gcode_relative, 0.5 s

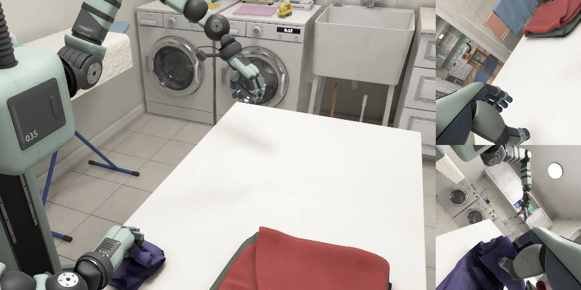R 433 -130 59, -1 62 -79, -1 79 62, 2, tips 13 35 102, 13 51 105, 3 50 104, -10 46 103. L 497 370 196, 0 1 -100, -99 16 0, 49, tips 12 -8 105, 18 -70 106, 3 -70 105, -11 -71 102. Base. Camera 825 -594 640, -34 79 -51, 92 39 -1

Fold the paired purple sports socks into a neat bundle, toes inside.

T1 G91 G1 X-0.2 Y-5.2 Z-6.8 A2.0 B0.2 C0.4 S0.0
T1 M100 (middle) -0.4 -1.3 -0.9
T2 G91 G1 X0.0 Y0.0 Z0.0 A0.0 B0.0 C0.0 S49.7
